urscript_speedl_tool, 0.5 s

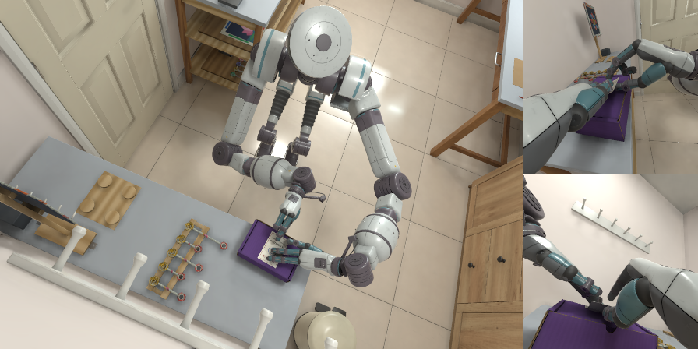R 210 1176 269, -34 48 -81, -41 -85 -33, 5, tips 22 40 153, 24 77 155, 9 54 93. L 305 1237 217, -12 94 31, 99 11 5, 37, tips 72 -128 91, 37 -177 120, 7 -194 121. Base. Camera 1285, 11 91 40, 99 -12 0

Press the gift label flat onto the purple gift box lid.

speedl(in_tool([0.000, -0.002, 0.002, 0.00, 0.00, 0.00]), a=5) # right
rq_move(244) # right
set_thumb([0.000, 0.000, 0.000]) # right
set_index([0.000, 0.000, 0.000]) # right
set_middle([0.000, 0.000, 0.000]) # right
speedl(in_tool([0.000, 0.000, 0.000, 0.00, 0.00, 0.00]), a=5) # left
rq_move(209) # left
set_thumb([0.000, 0.000, 0.000]) # left
set_index([0.000, 0.000, 0.000]) # left
set_middle([0.000, 0.010, 0.008]) # left
set_base([0.000, 0.000, 0.000])
